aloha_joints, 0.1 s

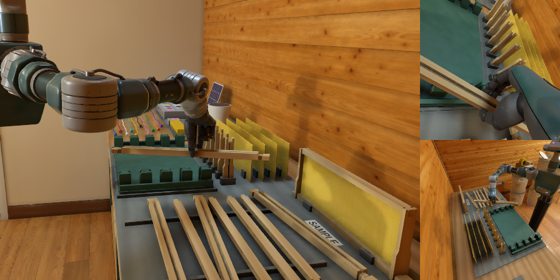R joints 71 82 -72 114 98 -55 -19, 469 -264 1004, 0 0 -100, 68 73 0, 21, tips 15 28 124, 24 63 125, 6 64 125, -10 43 56, -22 41 51. Torso joints 717. Base. Camera -43 -1230 1323, 49 84 -25, 87 -50 3
[1.232, 1.428, -1.251, 1.994, 1.709, -0.957, -0.323, 0.22, 0.015, 0.028, 0.124, 0.024, 0.063, 0.125, 0.006, 0.064, 0.125, -0.010, 0.043, 0.056, -0.022, 0.041, 0.051, 0.717, 0.000, 0.000, 0.000]

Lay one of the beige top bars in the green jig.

[1.242, 1.412, -1.254, 2.108, 1.496, -0.947, 0.040, 0.06, 0.017, 0.045, 0.119, 0.023, 0.054, 0.122, 0.006, 0.056, 0.121, -0.011, 0.042, 0.056, -0.021, 0.041, 0.051, 0.717, 0.000, 0.000, 0.000]
